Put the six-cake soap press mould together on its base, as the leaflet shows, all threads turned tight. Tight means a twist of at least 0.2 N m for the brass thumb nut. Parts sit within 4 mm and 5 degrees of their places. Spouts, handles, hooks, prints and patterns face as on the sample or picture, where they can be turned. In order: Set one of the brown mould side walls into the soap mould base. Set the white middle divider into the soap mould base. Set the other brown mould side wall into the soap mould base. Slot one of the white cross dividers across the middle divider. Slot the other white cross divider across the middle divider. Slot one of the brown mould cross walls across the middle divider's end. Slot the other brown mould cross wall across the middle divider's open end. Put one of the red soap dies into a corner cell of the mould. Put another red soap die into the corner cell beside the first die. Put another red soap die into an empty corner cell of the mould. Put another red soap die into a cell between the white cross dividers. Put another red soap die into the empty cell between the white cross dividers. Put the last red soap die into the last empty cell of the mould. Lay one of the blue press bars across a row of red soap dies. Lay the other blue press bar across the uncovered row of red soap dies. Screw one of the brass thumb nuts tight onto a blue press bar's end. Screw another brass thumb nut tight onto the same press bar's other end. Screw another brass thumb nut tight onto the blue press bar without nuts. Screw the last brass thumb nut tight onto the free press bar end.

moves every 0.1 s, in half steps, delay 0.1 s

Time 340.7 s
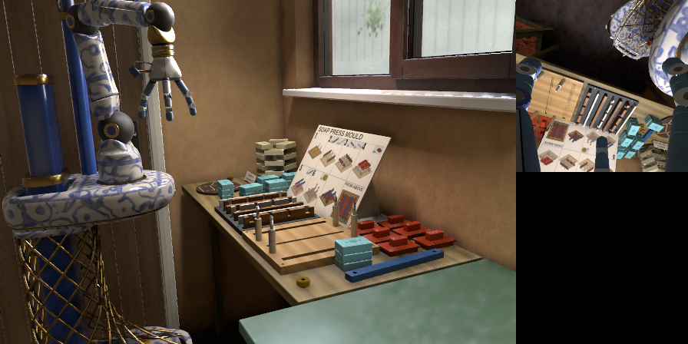C512 R437521558500600500478500597142t500418647i571541647m429541647e371452604

hold
B501497501
B504489503
B507477506
B511465509
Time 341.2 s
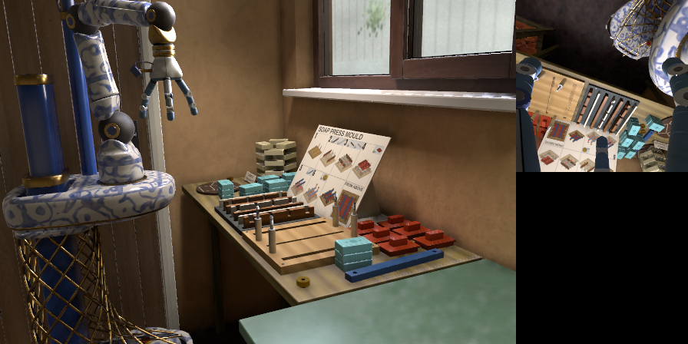C512 R440521555500600500477500597142t500418647i571541647m429541647e373452600

B514456511
B517448513
B519442515
B521437516
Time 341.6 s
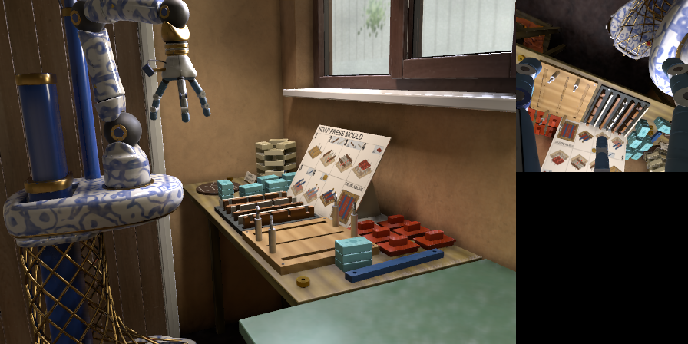C512 R453521539500600500473500596142t500418647i571541647m429541647e385452582

B522436516
B521437516
B520440515
B518444514
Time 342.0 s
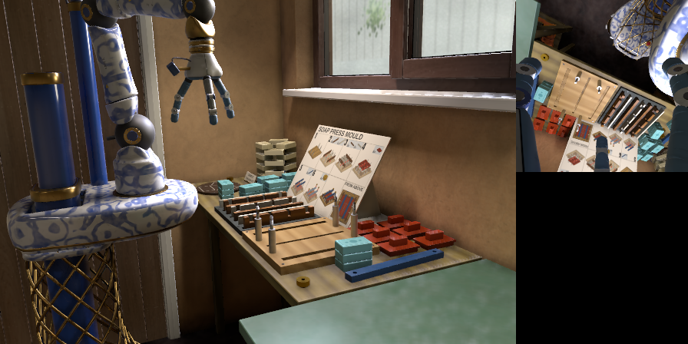C512 R471521519500600500469500595142t500418647i571541647m429541647e401452559

B516452512
B513461510
B510471508
B506482505
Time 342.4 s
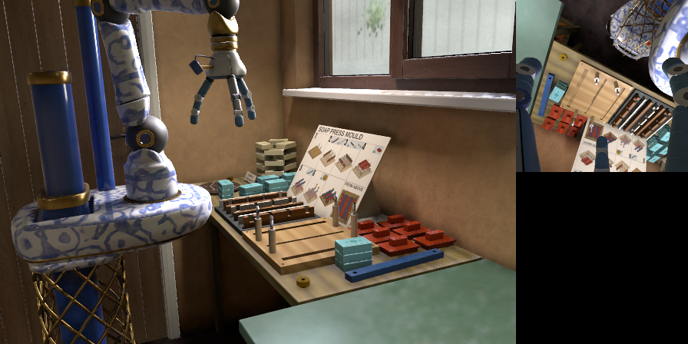C512 R484521507500600500466500594142t500418647i571541647m429541647e412452544

hold
hold
hold
hold
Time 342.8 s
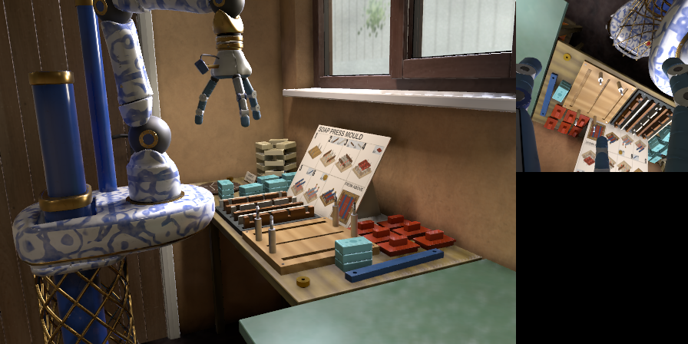C512 R484521506500600500466500594142t500418647i571541647m429541647e413452543

hold
hold
R500504512t500501500i499500500m501500500
R501512525t500507500i494497500m506497500
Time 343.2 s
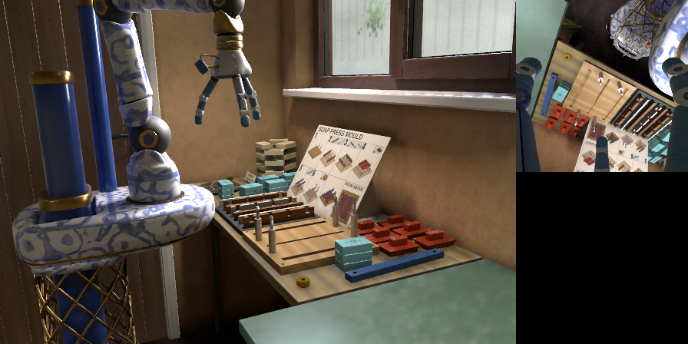C512 R485521507500600500466500594142t500418647i571541647m429541647e413452543

R502524547t500512500i490494500m510494500
R503536568t500511500i491494500m509494500
R506544585t500509499i491495499m509495499
R505548595t500506500i491495500m509495500
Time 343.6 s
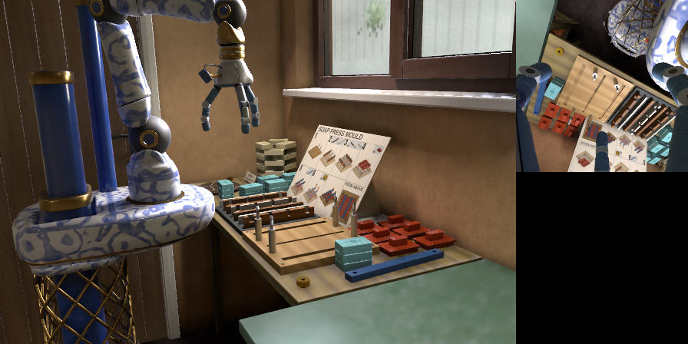C512 R486528520500600500466500594120t500432647i559534647m441534647e409453543

R505550599t500505500i490495500m509495500
R505550599t500505500i490494500m510494500
R505550599t500507500i490494500m510494500
R505552599t500508500i490494500m510494500
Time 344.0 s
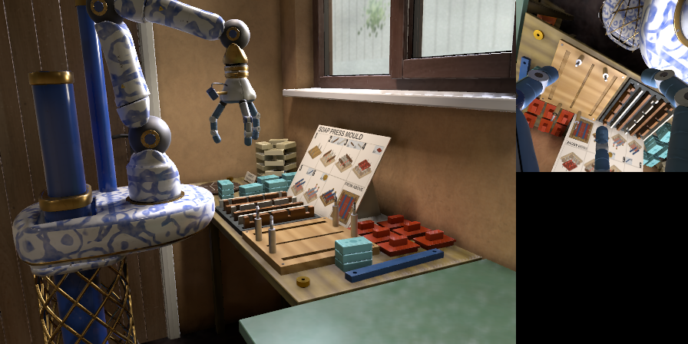C512 R487539540500600499466501594097t500439647i547527647m453527647e410453543

R506552601t500508500i490494500m510494500
R506550601t500508500i490494500m510494500
R505550599t500508500i490494500m510494500
R505550599502498499500t500508500i489494500m511494500
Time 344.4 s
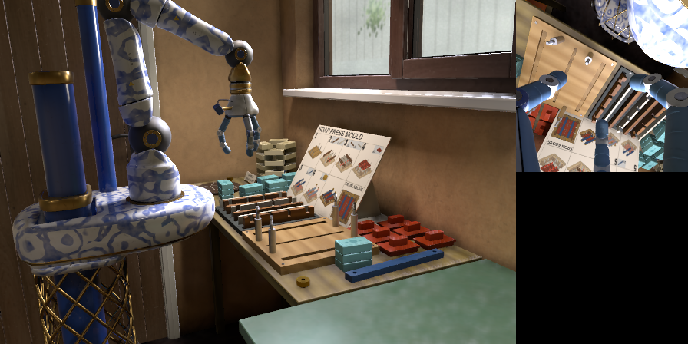C512 R488550561500600499466501594073t500449647i536521647m464521647e417451546

R506552601t500510500i489494500m511494500
R506552601t500512500i489494500m511494500
R506550601t500512500i495497500m505497500
R505550599t500512500i496497500m505497500
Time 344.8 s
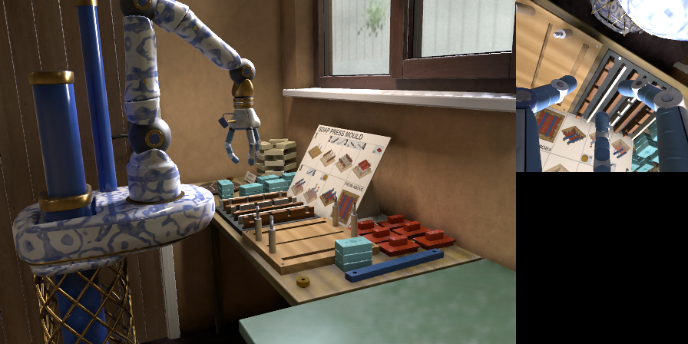C512 R489560582500600499465501594046t500463647i524514647m476514647e430451553

R508552600t500513500
R508552600t500507498i488493496m512493496
R508552600t500502500i499500500m501500500
R506552601t500504499i497498499m503498499
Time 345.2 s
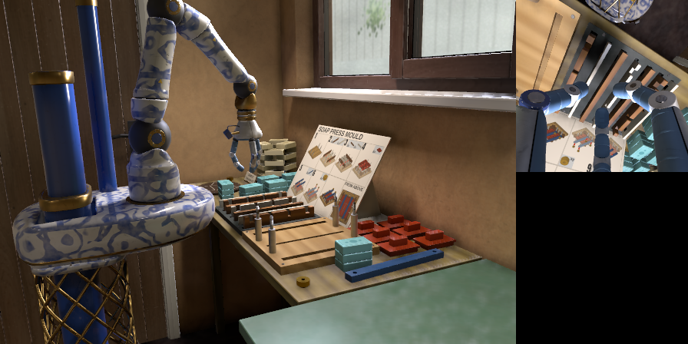C512 R491571602500600499465501594028t500473646i517510645m483510645e445454565

R506552601t500502501i505503501m495503501
R508550600503498501500
R508550600i503502501
R507552598
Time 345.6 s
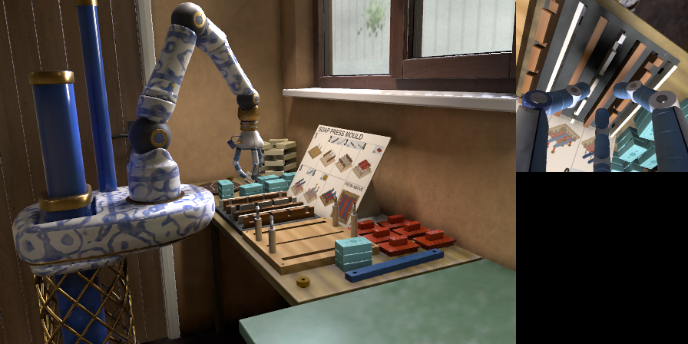C512 R492582623499600499464501593033t500475647i521512646m479512646e457462579

R507552594
R506550585
R506546566
R504542546
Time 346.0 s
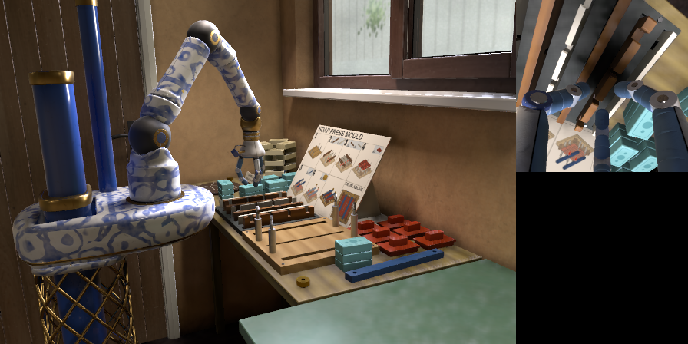C512 R493592640499600499464501593034t500475647i522513647m478513646e463472593

R504532526
R503522512
R502510503
hold
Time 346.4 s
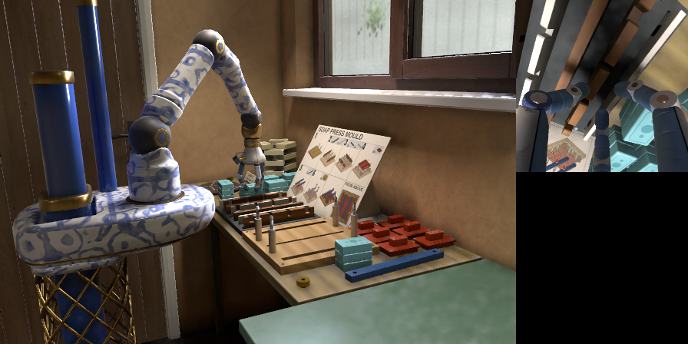C512 R493597644500600500464500593034t500475647i522513647m478513646e465476597

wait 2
R500500500
R502506499
R502518496502500499500
R502526496
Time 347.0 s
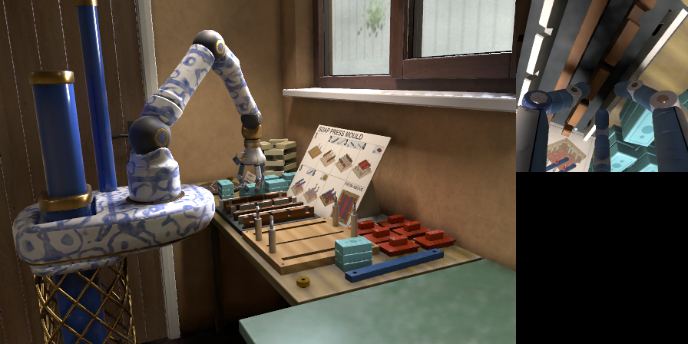C512 R493598644500600500464500593034t500475647i522513647m478513646e465476597

R501532497
R499530498
R499526498
R499516498
